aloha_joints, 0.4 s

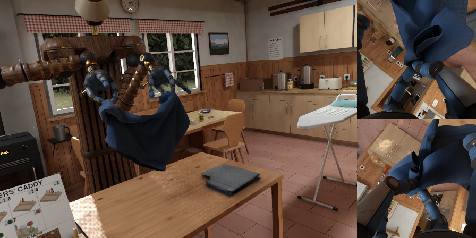R joints 57 85 -85 136 46 -87 -3, 682 -201 1360, 71 0 -71, 12 99 12, 2, tips 0 -6 177, 115 0 177, -1 16 177, -116 0 177. L joints -63 38 54 137 -31 -101 -17, 680 132 1357, 76 1 -65, -64 -9 -76, 0, tips 0 2 178, 115 0 177, 1 -17 176, -116 0 177. Torso joints 571. Base. Camera 1796 -564 1481, -82 53 -20, 56 82 -10
[-1.091, 0.671, 0.939, 2.388, -0.549, -1.771, -0.303, 0.00, 0.000, 0.002, 0.178, 0.115, 0.000, 0.177, 0.001, -0.017, 0.176, -0.116, 0.000, 0.177, 0.992, 1.488, -1.490, 2.377, 0.799, -1.525, -0.044, 0.01, 0.000, -0.006, 0.177, 0.115, 0.000, 0.177, -0.001, 0.016, 0.177, -0.116, 0.000, 0.177, 0.571, 0.000, 0.000, 0.000]

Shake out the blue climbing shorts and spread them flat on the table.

[-0.946, 0.571, 0.760, 2.391, -0.467, -1.836, -0.179, 0.00, 0.000, -0.028, 0.153, 0.115, 0.000, 0.177, 0.000, 0.023, 0.145, -0.116, 0.000, 0.177, 0.995, 1.488, -1.490, 2.379, 0.798, -1.525, -0.044, 0.00, 0.000, 0.021, 0.155, 0.116, 0.000, 0.177, 0.000, -0.026, 0.143, -0.116, 0.000, 0.176, 0.571, 0.000, 0.000, 0.000]
